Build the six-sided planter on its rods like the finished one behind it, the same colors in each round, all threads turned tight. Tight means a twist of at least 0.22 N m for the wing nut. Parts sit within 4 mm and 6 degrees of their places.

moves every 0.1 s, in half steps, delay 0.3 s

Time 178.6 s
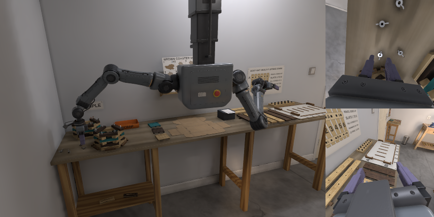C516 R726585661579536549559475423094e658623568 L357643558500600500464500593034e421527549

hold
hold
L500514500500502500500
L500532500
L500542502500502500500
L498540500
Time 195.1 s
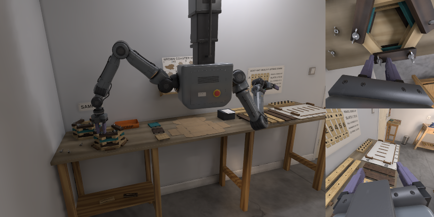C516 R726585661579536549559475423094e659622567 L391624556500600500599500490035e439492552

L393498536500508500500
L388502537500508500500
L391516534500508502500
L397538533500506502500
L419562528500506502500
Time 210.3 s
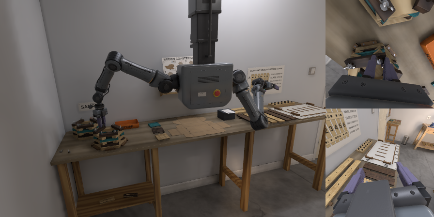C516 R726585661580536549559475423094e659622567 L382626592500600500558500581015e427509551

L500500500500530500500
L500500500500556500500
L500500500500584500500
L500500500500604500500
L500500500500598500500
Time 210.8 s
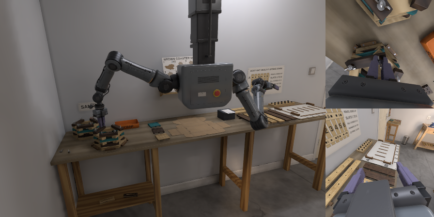C516 R726585661579536549559475423094e659622567 L381626592500600500566500575014e427508552

L500500500500582500500
L500500500500564500500
L500500500500548500500
L500500500500532500500
L500500500500516500500
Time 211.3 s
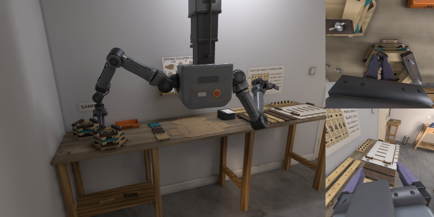C516 R726585661580536549559475423094e659622567 L381626592500600500600500502014e429503559

L500500500500510500500
L500500500500510500500
L500500500500510500500
L500500500500510500500
hold
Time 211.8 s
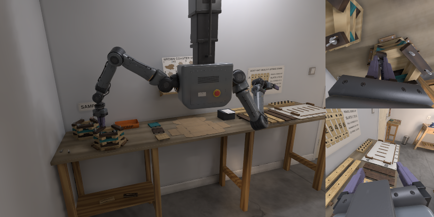C516 R726585661580536549559475423094e659622567 L382626592500600500598500478015e429502561

hold
L498500500500504500520
hold
hold
hold
hold
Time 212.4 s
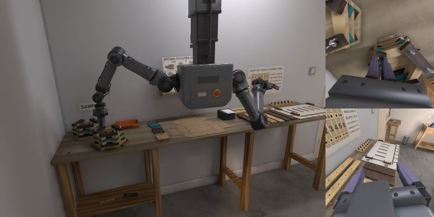C516 R726585661580536549559475423094e659622567 L382626592500600500597500475015e429502561

hold
L502498500
L502486500
L497474497500498500500
L480462481502488499500
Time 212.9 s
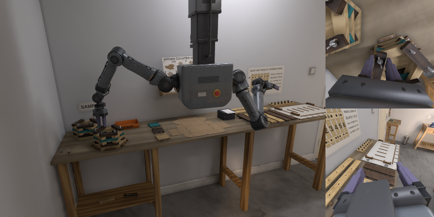C516 R726585661579536549559475423094e659622567 L381626592500600500596500473035e429502562

L460458462504474499500
L436472439506456499500
L422492424508446500500
L415500418510442500500
L413500417510440502500
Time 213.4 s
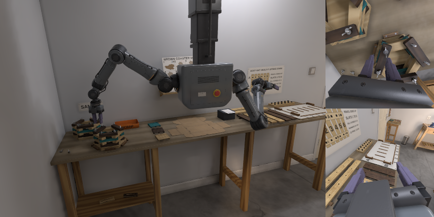C516 R726585661579536549559475423094e659622567 L375617586500600503599500487035e432499559

L413500417507442504500
L413506417507442504500
L414522420507444506500
L423544426507448506500
L443570445505462505500
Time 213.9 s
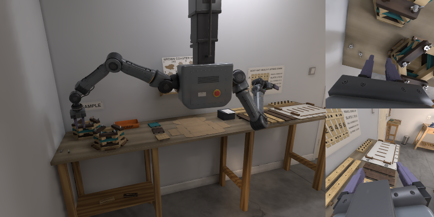C516 R726585661579536549559475423094e658622567 L351617563495599510591500542035e427510549

L465586467503476505500
L482582488
L493568496500496502500
L498548500
L500528500
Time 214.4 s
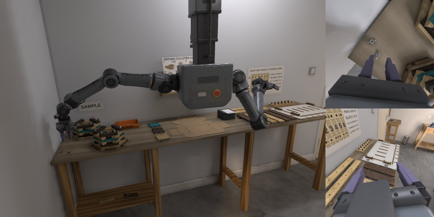C516 R726585661579536549559475423094e658622567 L335633548488598513569499572035e420533546

L500512500
hold
hold
hold
hold
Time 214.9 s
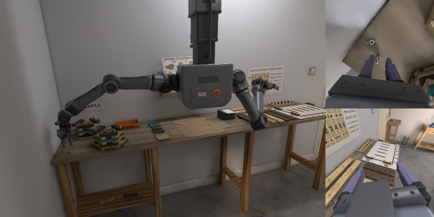C516 R726585661579536549559475423094e659622567 L335642548487598512568500573035e418542548

L500516500
L498532500
L500542502
L500542502
L500528500
L500512500500500500473
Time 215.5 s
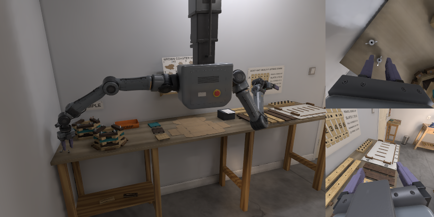C516 R726585661579536549559475423094e659622567 L334647548487598512568500573035e418544549

L499504498
L500502500
hold
hold
hold
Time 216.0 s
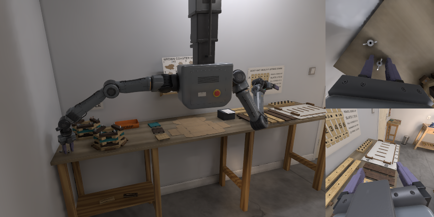C516 R726585661579536549559475423094e659622567 L334652548488598512568500573034e417550551

hold
hold
L500488500
L500470500
L499442498
L500418500
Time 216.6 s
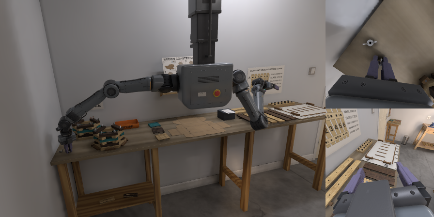C516 R726585661579536549559475423094e659622567 L335652548488598512568500573015e417550551

L505398503500498500500e513426480
L513390513500496500500e520418478
L536398531500490500500
L561420547500484498500
L580452560500480498500
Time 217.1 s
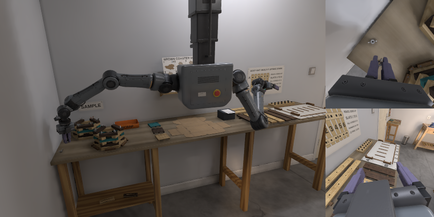C516 R726585661580536549559475423094e659622567 L335631548487598512567501574015e420535546

L592480569500476498500
L596496572502474499500
L596502572502472499500
L596502572500472498500
L596502572500474498500
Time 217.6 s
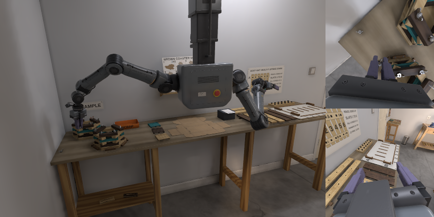C516 R726585661580536549559475423094e659622567 L355616563485598509553501584015e430513537

L596502572500474498500
L594502570500474500500
L589500567500476500500
L582502563500478498500
L566506551500482498500e483518512
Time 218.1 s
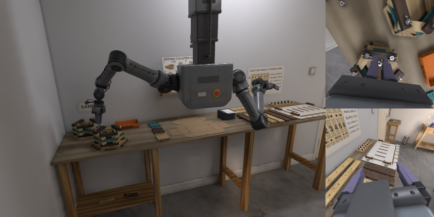C516 R726585661580536549559475423094e659622567 L382616583483598505530501595015e436508532

L549510536500486500500
L530516522500492500500
L512518509
L501512502
hold
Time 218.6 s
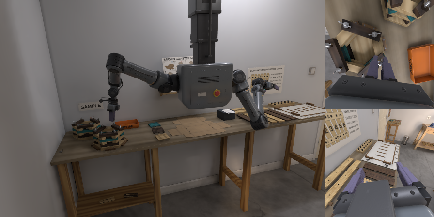C516 R726585661580536549559475423094e659622567 L400617597482598502513500599015e432511534

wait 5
L500502500
L496504499
L496506499500506498500
L498506501500516498500
L499506504502536500500
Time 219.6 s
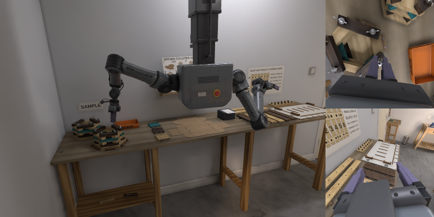C516 R726585661579536549559475423094e659622567 L401620597482598502513500599015e431512536

L501506502500558500500
L503504503500572500500
L503504505500576500500
L501506502502560500500
L500508500502528500500
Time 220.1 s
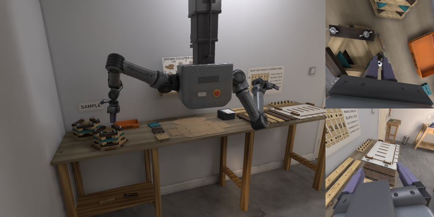C516 R726585661579536549559475423094e659622567 L400621598484599507539500592015e432511535

L500510500
L500512500
L500512500
L500510500
L500510498
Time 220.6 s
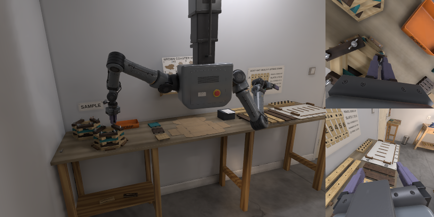C516 R726585661579536549559475423094e659622567 L401623598488598513573500568015e433510534

hold
L500500500
hold
hold
hold
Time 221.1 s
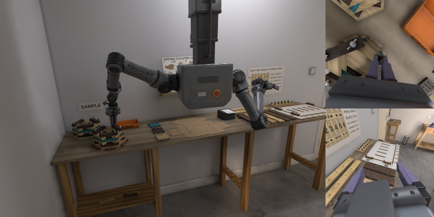C516 R726585661579536549559475423094e659622567 L401625599488598513573499568014e433510534

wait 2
L502500500498534500500
L504502501498568500500
L504502501500580500500
L504500501500578502500
L504500499500556502500
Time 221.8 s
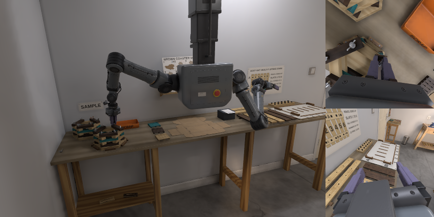C516 R726585661579536549559475423094e659622567 L401625599490598514580500560014e433510535

L502500499500530500519
L500500498500512500500
L500500498500504500500
hold
hold
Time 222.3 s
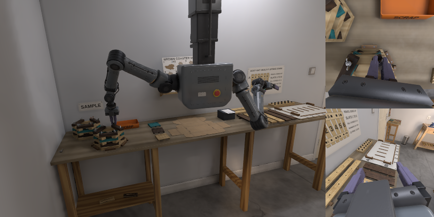C516 R726585661579536549559475423094e659622567 L402625599498598517600500508014e433507537

L500500500
hold
L500498500494500501500
L501496496488500499500
L499494496484500498500
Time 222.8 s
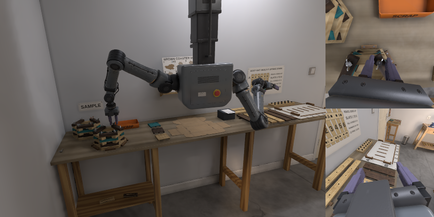C516 R726585661579536549559475423094e659622567 L402625599499598518600500505033e433507537

L499492494480500499500
L501492494482500500500
L501494496488500499500
hold
hold
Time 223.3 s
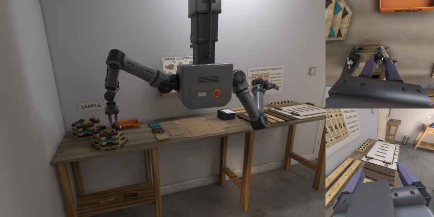C516 R726585661580536549559475423094e659622567 L402623598500600505600500505033e431506542

hold
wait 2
L502500517500498500500
L507500532500496500500
L518500535500494500500
L532502530500494500500
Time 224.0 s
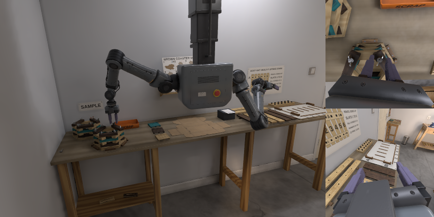C516 R726585661579536549559475423094e659622567 L402622597500600500600500505033e430506545

L541502508500496500500
L541500483500496500500e511492480
L531500456500494500500e520484468
L514502440500494500500
L492502440499494498500
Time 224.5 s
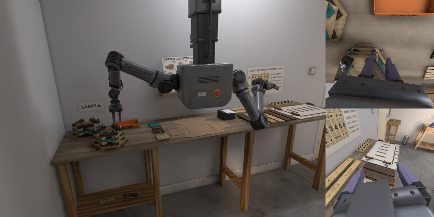C516 R726585661579536549559475423094e659622567 L408623604500600500600500509034e429508547

L471500460
L458500488500494500500
L454500512
L464500541500494502500
L481500563500494502500
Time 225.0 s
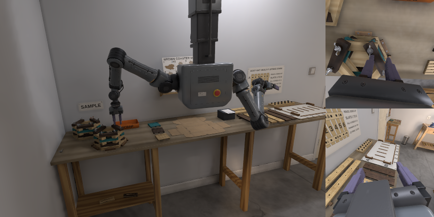C516 R726585661579536549559475423094e659621567 L410623592500600500599499513033e434504540

L505498563500496500500
L529500544500496500500
L541502516500494500500
L546502490
L538502462500496500500
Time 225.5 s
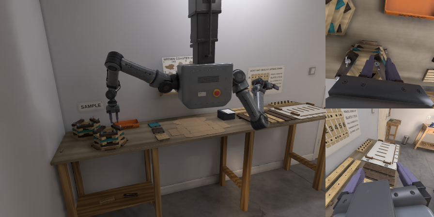C516 R726585661579536549559475423094e659621567 L403623602500600500598500519034e428510546

L523502440500494500500
L498500440500494498500
L475498457500494498500
L459500484500494500500
L453500509
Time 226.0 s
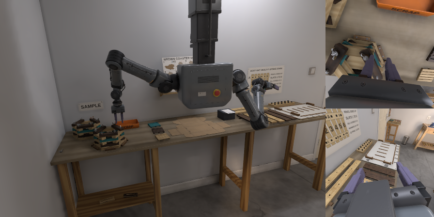C516 R726585661579536549559475423094e659621567 L413623597499600500597501523033e431506542

L460500538498494500500
L475500560500494500500
L499500564501496502500
L522500546500496502500
L539502520500494500500
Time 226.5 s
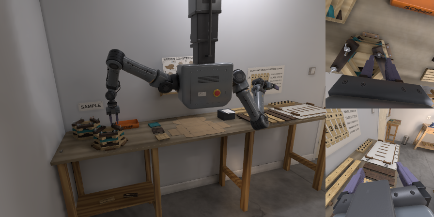C516 R726585660579536549559475423094e659621567 L403623595501600500596500528033e430507543

L546502497
L543502465500496498500
L530502443500494498500e528478461
L506502440500494500500
L482500455500494500500
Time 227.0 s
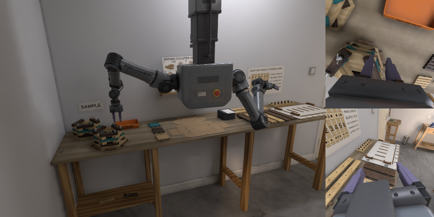C516 R726585661579536549559475423094e659621567 L409623605499600500595501532034e428510546

L461498480
L452500503498494500500
L455500532
L468500556500496500500
L493500562502494500500
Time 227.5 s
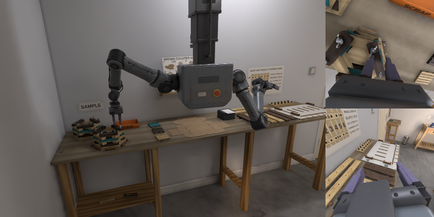C516 R726585661580536549559475423094e659622567 L408623593500600500593500536033e433506540

L517500549
L535500525500496502500
L547502501500494500500
L546502472
L535502447500496498500
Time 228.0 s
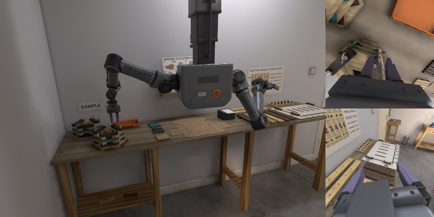C516 R726585661579536549559475423094e659622567 L403623605500600500591500541034e427512547

L512502441500494500500
L486500454500494500500
L465498475500494500500
L457500492
L467500498498498500500
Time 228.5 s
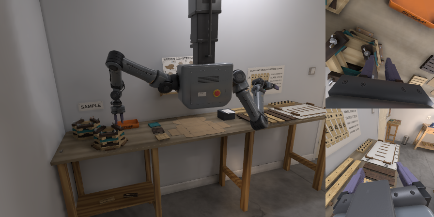C516 R726585660580536549559475423094e659622567 L412624597500600500589500546033e431507541

hold
hold
hold
hold
hold
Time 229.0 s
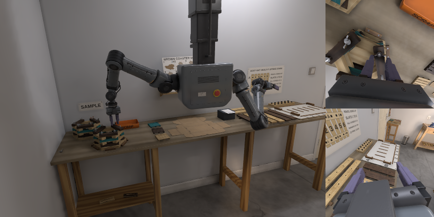C516 R726585661579536549559475423094e659622567 L405624594501600500588500548033e431507541

hold
L490504516
L481508528
L485510521
L491508504502500500474
L497506495
L499502498
